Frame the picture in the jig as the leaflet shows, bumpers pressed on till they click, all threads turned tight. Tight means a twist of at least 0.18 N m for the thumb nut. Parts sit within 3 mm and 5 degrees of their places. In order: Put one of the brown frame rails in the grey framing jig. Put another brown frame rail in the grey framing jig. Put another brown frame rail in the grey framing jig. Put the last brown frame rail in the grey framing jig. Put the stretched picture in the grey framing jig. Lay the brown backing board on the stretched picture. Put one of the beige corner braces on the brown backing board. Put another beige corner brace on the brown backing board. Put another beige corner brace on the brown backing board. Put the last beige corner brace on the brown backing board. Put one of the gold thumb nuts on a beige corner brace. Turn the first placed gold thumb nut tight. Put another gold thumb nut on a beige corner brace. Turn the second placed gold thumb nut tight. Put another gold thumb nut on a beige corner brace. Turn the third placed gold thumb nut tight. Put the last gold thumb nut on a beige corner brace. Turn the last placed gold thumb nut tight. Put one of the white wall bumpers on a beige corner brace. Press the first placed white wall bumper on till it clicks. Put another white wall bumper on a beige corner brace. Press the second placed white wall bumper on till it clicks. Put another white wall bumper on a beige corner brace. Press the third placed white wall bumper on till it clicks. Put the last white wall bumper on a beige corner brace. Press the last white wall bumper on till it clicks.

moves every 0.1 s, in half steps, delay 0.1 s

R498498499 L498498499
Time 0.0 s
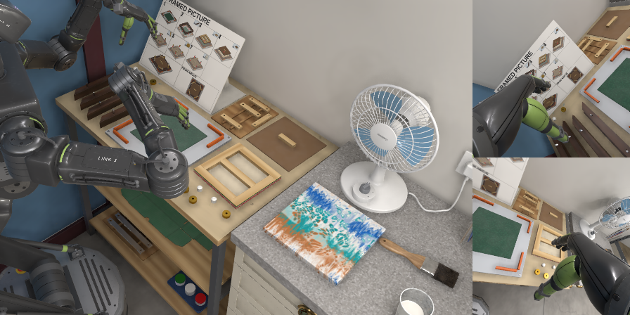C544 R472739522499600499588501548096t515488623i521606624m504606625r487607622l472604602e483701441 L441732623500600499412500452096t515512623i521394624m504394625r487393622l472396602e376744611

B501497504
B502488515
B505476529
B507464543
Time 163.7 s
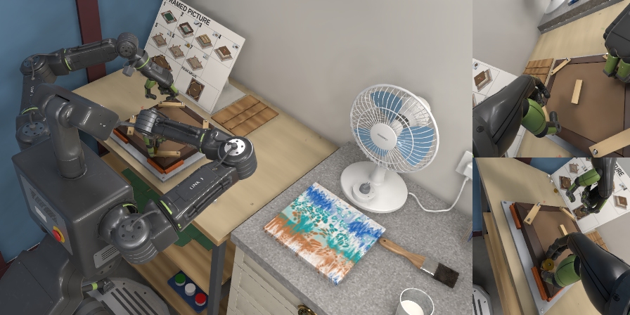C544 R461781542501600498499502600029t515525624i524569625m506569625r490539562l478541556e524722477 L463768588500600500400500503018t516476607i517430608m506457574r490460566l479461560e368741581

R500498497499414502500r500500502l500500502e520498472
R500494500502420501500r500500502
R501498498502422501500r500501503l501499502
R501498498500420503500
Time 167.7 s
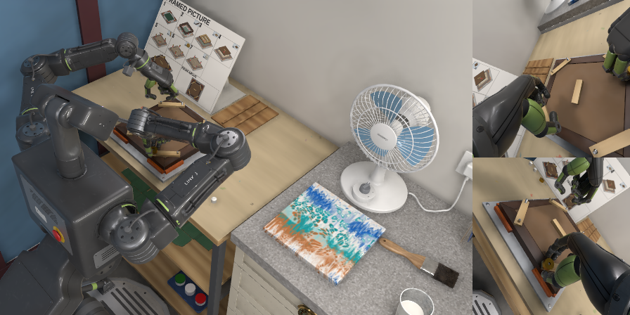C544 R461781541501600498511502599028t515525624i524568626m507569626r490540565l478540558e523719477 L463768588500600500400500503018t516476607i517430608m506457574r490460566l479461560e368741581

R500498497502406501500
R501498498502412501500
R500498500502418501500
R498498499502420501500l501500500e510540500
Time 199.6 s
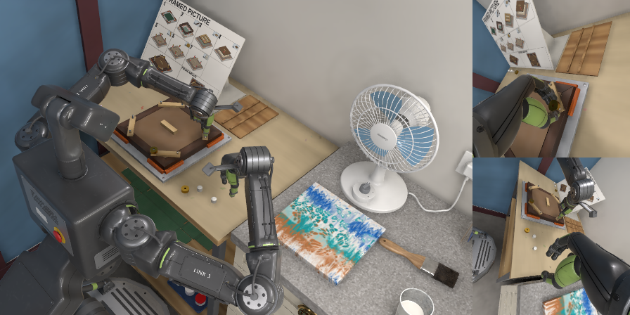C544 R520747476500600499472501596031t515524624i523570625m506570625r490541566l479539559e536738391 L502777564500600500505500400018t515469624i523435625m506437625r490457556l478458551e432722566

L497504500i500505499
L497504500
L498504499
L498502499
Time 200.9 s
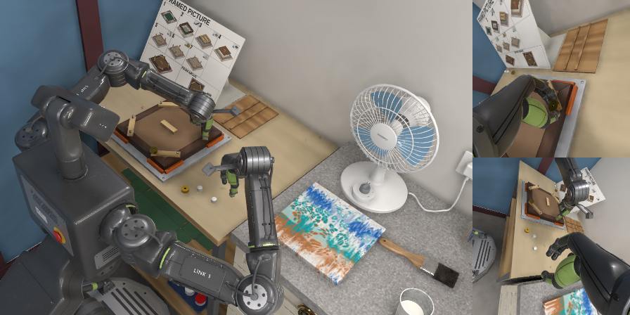C544 R520747476500600499472501596031t515524624i523570625m506570625r490541566l479539559e536738391 L502780564501600500492500400018t515469624i524435625m506437625r490457556l478458551e427723570

L497500500498604499500
L497500500498612499500e410516543
R497498500 L497500500500612500500
L498500499501602498500e436516523
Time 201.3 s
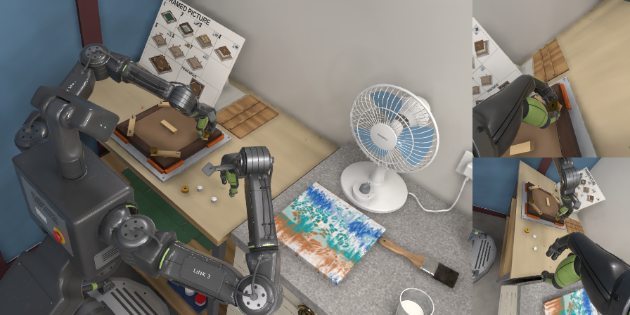C544 R520747476500600499472501596031t515524624i523570625m506570625r490541566l479539559e536738391 L502780564500600499426499432017t515469624i524435625m506438625r490457556l478458551e410726578

L498500499500592497500
L498500499498584499500
L498500499500582500500
L498500499500582500500
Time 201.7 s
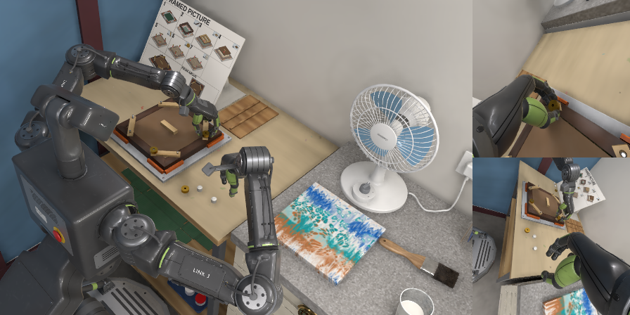C544 R520747476500600499472501596031t515524624i523570625m506570625r490541566l479539559e536738391 L502780564500600499401500486017t515469624i524435625m506438625r490457556l478458551e403729581

L498500499500582500500e523566503
L498498499500588500500e547588496
L498500499500596500500t501489497m500504499e566572484
Re498496499 L497500498500604500500
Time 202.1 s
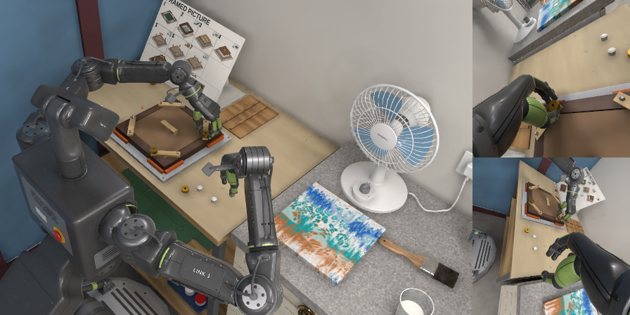C544 R520748476500600499473501596031t515524624i523570625m506570625r490541566l479539559e536739391 L502780564499600499416500554017t516469624i524435625m506438624r490457556l478458551e412746580

L497500498500612500500t501490497
L497500498500598500500t500496499i500502499m500502499
L497500498500572500500t500501500i500499500m500499500
L497498498502524501500t500503500i500497500m500497500
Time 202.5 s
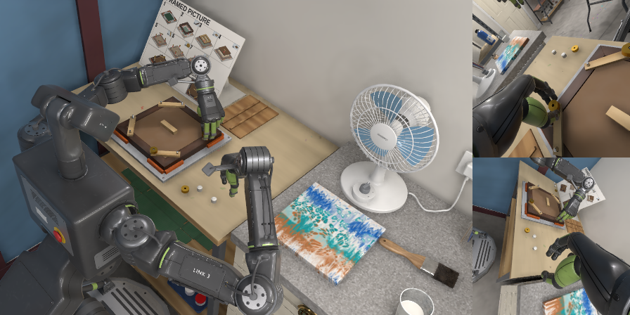C544 R520747476500600499472501596031t515524624i523570625m506570625r490541566l479539559e536738390 L502780564500600499468501595018t516469624i524436625m506438625r490457556l478458551e427746573

L496496499503474502500t500503500i500496500m500496500
L494496501503428502500i500498500
L496498502502400501500e403506545
L497498500500392500500
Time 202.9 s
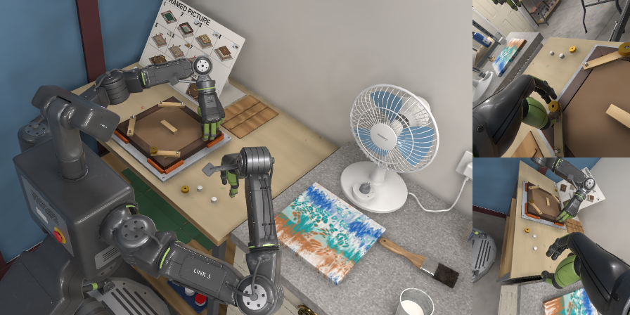C544 R520747476500600499472501596031t515524624i523570625m506570625r490541566l479539559e536738391 L502780564499600500448499585025t516473624i524432625m506434625r490457556l478458551e418747577

L497496498500396497500t500501500m500499500r500502502l500501501
L498494499500402497500r500502504l500500503
L497498500501408498500m500499500r500501503l500501504
L497498500500410500500t500501500r500501506
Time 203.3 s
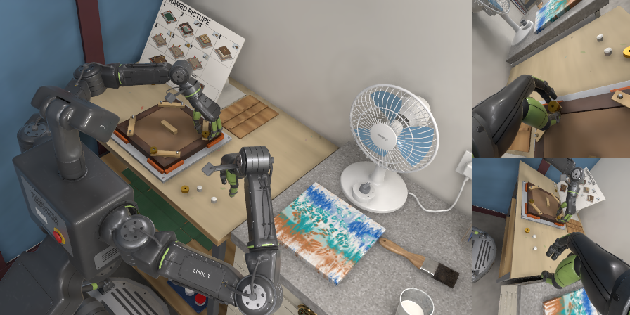C544 R520747476500600499472501596031t515524624i523570625m506570625r490541566l479539559e536738391 L502780564499600499403499526026t515474624i524432625m506433625r490459559l478459553e405743582

L498498499498408499500l501502504e500484500
L498498499500408500500r500500504
L498498499500404500500r500500502l501501503
L500498500500392500500r500500502l500500502
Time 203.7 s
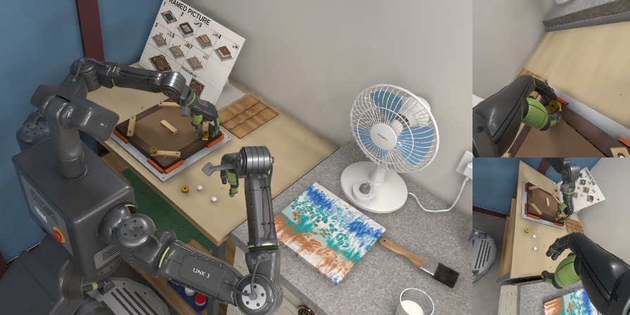C544 R520747476500600499472501596031t515524624i523570625m506570625r490541566l479539559e536737390 L502780564499600499409499459027t515474624i524432625m506432625r490460564l479461558e408740581

L500496500502386501500m500499500e582478471
L498498499502384501500l500500501
L497498498502390501500t500496500i499504500m500504500e587470454
L497498498502412501500m500504500e569452455
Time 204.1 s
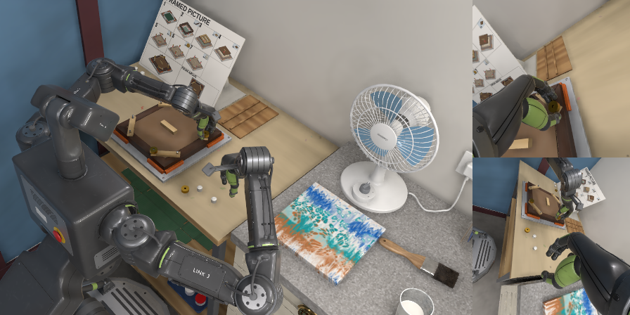C544 R520748476500600499472501596031t515524624i523570625m506570625r490541566l479539559e536738390 L502781564501600499469499405027t515474624i524432625m506432625r490460566l479461559e426735573

L496496502500450503500t500496500i500504500e540456468
L496496502500502503500t500496500i500504500m500504500
L496498502500550500500t500501500i500504500m500499500
L496498502498588499500i500504500
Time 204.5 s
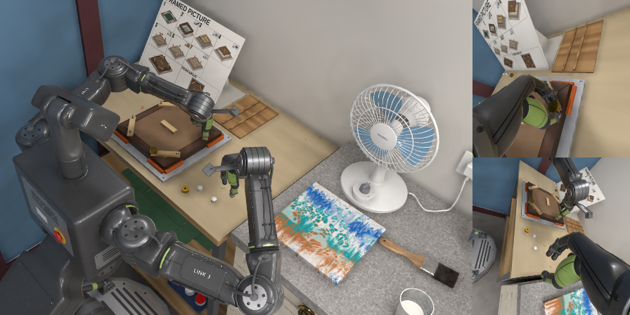C544 R520748476500600499472501596031t515524624i523570625m506570625r490541566l479539559e536737390 L502780564500600500489500401020t516471625i524437625m506436625r490460566l479461560e427730572

L496498499499610502500t499495499i500501500m500501500e412510543
L496498499500618500500t499488497i499502499m500505499r500499498l500500498
L497498498498614499500t500484496i499505498m500507498r500500497l501500497
L497498500500604497500t500487496i499507497r500500497e434524522
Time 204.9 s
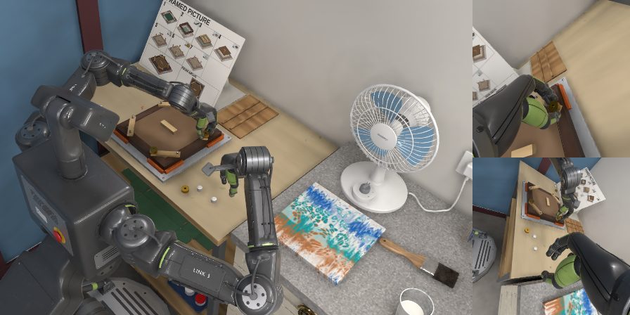C544 R520747476500600499472501596031t515524624i523570625m506570625r490541566l479539559e536738390 L502780564499600499429499430019t516470624i524437626m506436625r490460565l479461559e413732578

L497498500500596497500t500488497r500500497l501499497
L498498499498590499500r500500497
L500498500498588499500m500506498r500500497l500500498
L498496499498588499500r500500497l500500498
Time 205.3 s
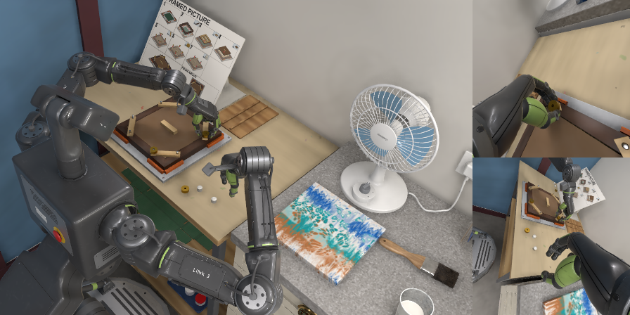C544 R520747476500600499472501596031t515524624i523570625m506570625r490541566l479539559e536737390 L502781564499600499400499495017t516469624i524437625m506437625r490460561l479460555e404737581

Re500500500 L498496499500590497500e539558493
L497498500500596497500r500499497l500499498
L497498500500602500500
L498498499500610500500t500489497i499506499
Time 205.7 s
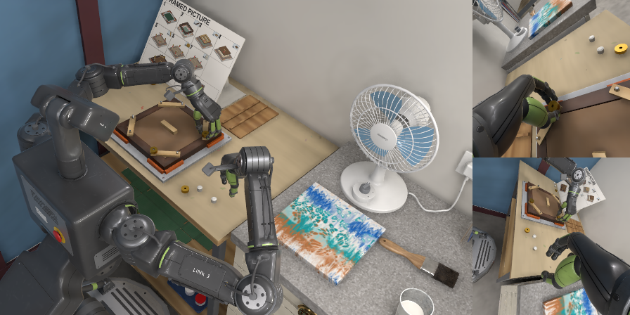C544 R520748476500600499472501596031t515524624i523570625m506570625r490541566l479539559e536737390 L502780564499600499425500566017t516469624i524438625m506437625r490459558l479460553e416747578

L498498499498602499500t500495498i499503499m500503499r499500500
L498498499500580500500t500501500i500499500m500499500r500501501l500500501
L497498498501548498500t500502500i500497500m500497500
L496496499503520500500t500503500i500496500m500495500
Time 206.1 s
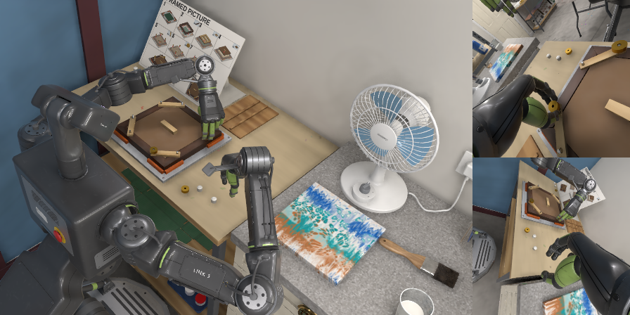C544 R520748476500600499472501596031t515524624i523570625m506570625r490541566l479539559e536737390 L502780564499600499482501598020t517472624i524437625m506436625r490460558l478459553e432746570

Lt499502500m500497500
hold
L499500502t499501500i500499500m500499500r500500502l500500501
L499500502500500500500i500499500r500501503l500500503
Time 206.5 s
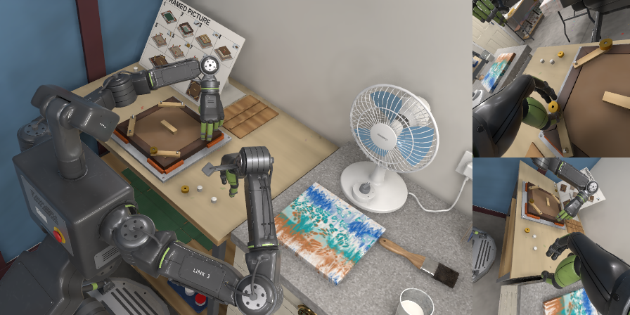C544 R520747476500600499472501596031t515524624i523570625m506570625r490541566l479539559e536737390 L502780564499600499486500599026t516474625i524434625m506433625r490460558l478459553e433745569

L497498500500494500500i500499500r500499504
L497498500500474500500r500500504l501501504
L497498500500450500500r500499503
L496498502501422498500i500499500r500500502l501501503
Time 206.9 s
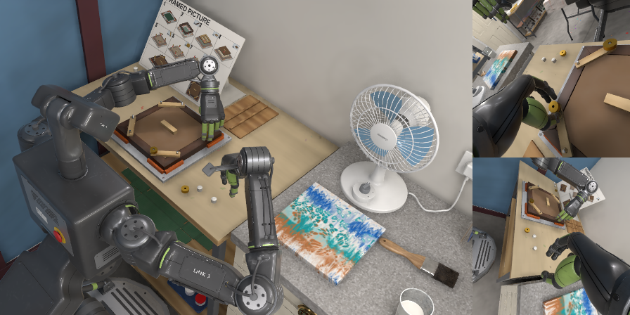C544 R520748476500600499472501596031t515524624i523570625m506570625r490541566l479539559e536737390 L502780564499600500474500596027t516474624i524433625m506432625r491460563l479460557e428747573

L497498500501402498500r500500502e404510544
L497498500498396499500
L497496498498398499500
L497498498498402499500
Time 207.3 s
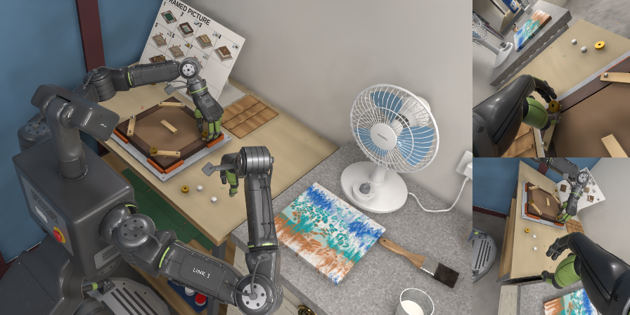C544 R520747476500600499472501596031t515524624i523570625m506570625r490541566l479539559e536737390 L502781564499600499417499556028t516474624i524432625m506432625r491460565l479461559e409748580

L498496499500406497500e461470510
L498498499500406500500e483478505
L498498499500406500500
L498498499500404500500
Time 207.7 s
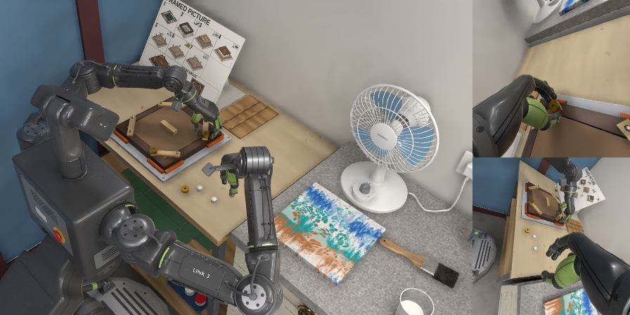C544 R520747476500600499472501596031t515524624i523570625m506570625r490541566l479539559e536737390 L502780564499600499400499498028t516474624i524432625m506432625r491460566l479461559e405744582

L500496500500398500500
L498498499500392500500
L498498499500388500500e583480469
L497498500502394501500t499495500i499504500m500504500
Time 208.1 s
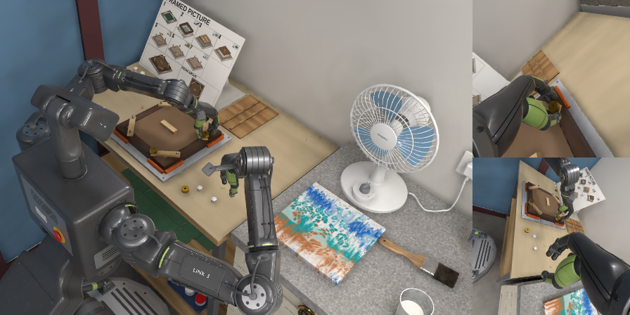C544 R520747476500600499472501596031t515524624i523570625m506570625r490541566l479539559e536737390 L502780564500600499429499430028t516474624i524432625m506432625r491460566l479461559e414741579

L497498500502416501500e573476463
L496498499500448503500t500495500i500504500m500504500e544470474
L494496501500496503500t501500500i500504500m500505500
L496498502500542500500i500504500
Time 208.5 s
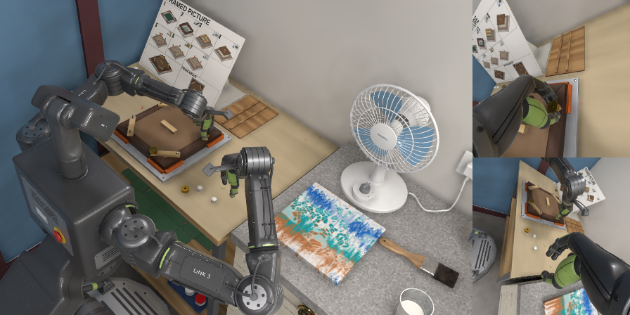C544 R520748476500600499472501596031t515524624i523570625m506570625r490541566l479539559e536737390 L502780564501600500481500402021t514471625i524435625m506435625r491460566l479461559e427736573

L497500500500578500500t500496499i500499500m500500499
L498500499500598500500t500490497i500501499m500500499r499500499l500500499
L498498499500604500500t500486497i499504499m500502499r500500497l500500497
L497498500498604499500t500486496i499506498m500505498r500500497
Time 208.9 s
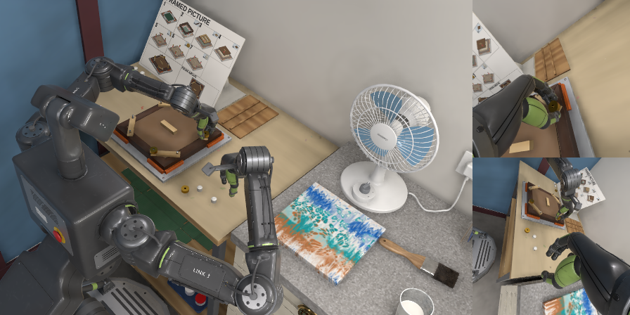C544 R520747476500600499472501596031t515524624i523570625m506570625r490541566l479539559e536737390 L502781564500600500437500422020t516471624i524436625m506437625r490460565l479461559e416737578

L497498500498600499500r500500497l501500497
L499498502498594499500i499506498r500500497
L500498500498592499500t499488497l500500498
L498496499498590499500r500500497l500500498
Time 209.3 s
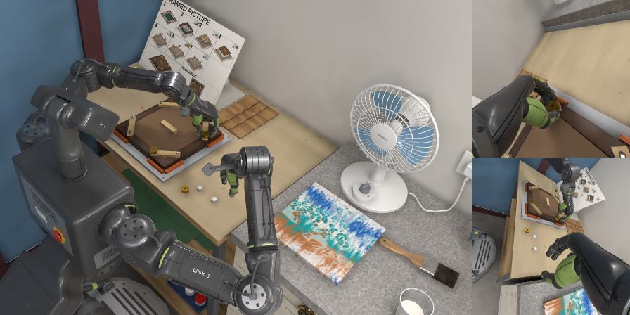C544 R520747476500600499472501596031t515524624i523570625m506570625r490541566l479539559e536737390 L502781564499600499401499486018t516469624i524436625m506437624r490460561l479461556e405742582

L498498499498590499500
L498498499501594498500r500499497l500499498
L498498499501598498500
L498498499500602500500
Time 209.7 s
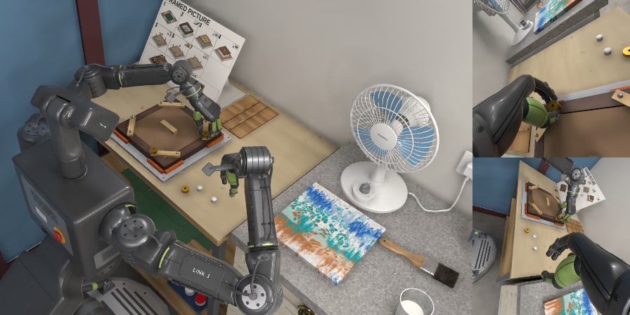C544 R520747476500600499473501596031t515524624i523570625m506570625r490541566l479539559e536737390 L502781564499600499414500551018t515469624i524436625m506437624r491460558l479460553e410747580

L498496499500598500500t500492498i499503499m500503499e588490463
L498496499500580500500t500499500i500501500m500501500r500500501
L498496499500546500500t500502500i500498500m500498500l500500501
L497498498502498501500t499504500i500496500m500496500
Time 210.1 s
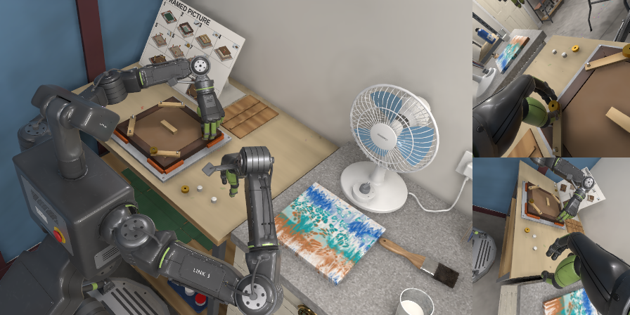C544 R520748476500600499472501596031t515524624i523570625m506570625r490541566l479539559e536737390 L502780564500600499465501594019t516470625i524436625m506437625r491459557l479460552e426747574

L496498499502454501500m500496500
L495498503502420501500i500499500m500498500e420506536
L496498502500402500500t500502500r500501501l500501501
L496498499500400500500i500501500m500499500r500501503l501501503
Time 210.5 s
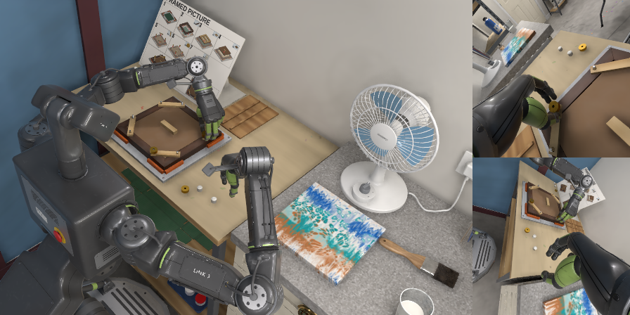C544 R520747476500600499472501596031t515524624i523570625m506570625r490541566l479539559e536737390 L502780564499600499442500581026t515474625i524432625m506433625r491459558l478460553e419748577

L497500498500402500500i500499500r500502503l501502503e435478520
L498498499501406498500t500500499r499499504l501501503
L498498499501410498500r499499504l500500502
L498496499498408499500l500500502e497484500
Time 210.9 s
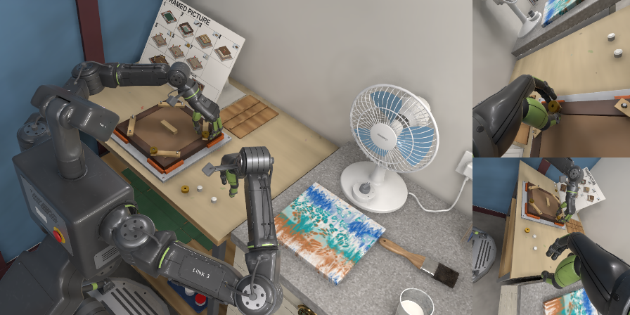C544 R520748476500600499473501596031t515524624i523570625m506570625r490541566l479539559e536738390 L502781564499600500403499523028t515475625i524432625m506432625r490461562l479462556e405744582

L497498500498406499500r500500502
L498498499500402500500t500500501r500500502l500500502
L498498499500396500500
L498498499500394500500
